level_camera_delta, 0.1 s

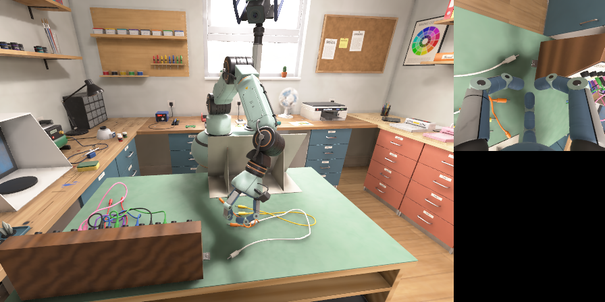R 18 411 479, -42 86 -31, -90 -35 25, 19, tips 0 -18 132, 15 9 132, -15 9 132. Base. Camera 1339, 0 38 93, 100 -1 0

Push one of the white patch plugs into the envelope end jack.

R524536492489513497501t500500500i500500500m500500500 B500500500
